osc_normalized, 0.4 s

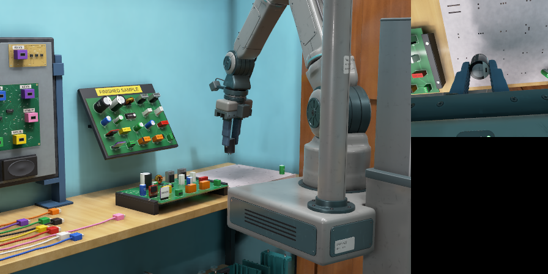R 545 -63 114, 13 3 -99, 24 -97 0, 28. Base. Camera -937 1014 407, 82 -55 -15, -56 -83 0

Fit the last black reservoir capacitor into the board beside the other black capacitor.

[-0.086, 0.585, 0.000, 0.000, 0.000, 0.000, 0.98, 0.000, 0.000, 0.000]
